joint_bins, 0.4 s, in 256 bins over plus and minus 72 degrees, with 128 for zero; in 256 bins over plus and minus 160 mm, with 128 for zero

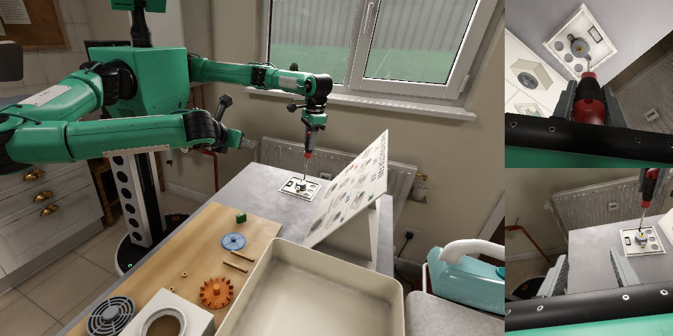R joints 71 71 -74 111 -44 50 -64, 538 -218 235, 11 88 -46, 99 -12 0, 56. L joints 88 3 -83 50 -96 94 -104, 738 -10 177, 0 0 -100, -48 88 0, 33. Torso joints 664. Base. Camera 810 -886 525, -28 84 -47, 94 33 3

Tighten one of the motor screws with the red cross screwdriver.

128 128 128 128 128 128 128 131 129 128 127 128 129 127 83 0 128 128 128 128
